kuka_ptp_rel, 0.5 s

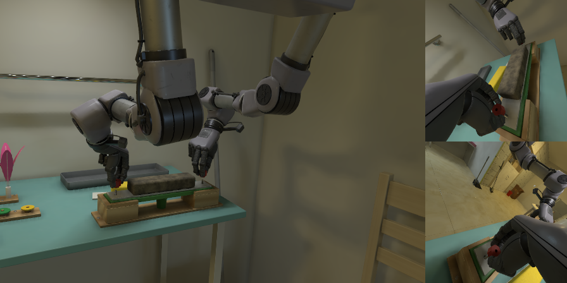R joints 17 -4 71 33 -106 -116, 414 -142 110, 1 8 -100, -52 85 7, 17, tips 14 31 124, 22 64 125, 5 63 125, -12 43 56, -28 40 50. L joints -7 -9 99 22 -63 -56, 414 139 110, 9 -1 -100, -69 72 -7, 18, tips 15 -30 124, 22 -63 125, 5 -62 125, -12 -43 55, -28 -41 51. Torso joints 631. Base. Camera -504 426 431, 82 -53 -20, -53 -84 7

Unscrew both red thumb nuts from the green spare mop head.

R: PTP_REL {A1 -3.99, A2 1.37, A3 5.99, A4 3.94, A5 0.84, A6 2.69}
R: GRIP(2.5)
R: SET_thumb({thumb_x -1.1, thumb_y -7.6, thumb_z 3.4})
R: SET_index({index_x 0.0, index_y 3.5, index_z 1.5})
R: SET_middle({middle_x 0.0, middle_y 3.5, middle_z 1.6})
L: PTP_REL {A1 -0.26, A2 1.77, A3 0.43, A4 1.60, A5 -0.11, A6 0.36}
L: GRIP(2.6)
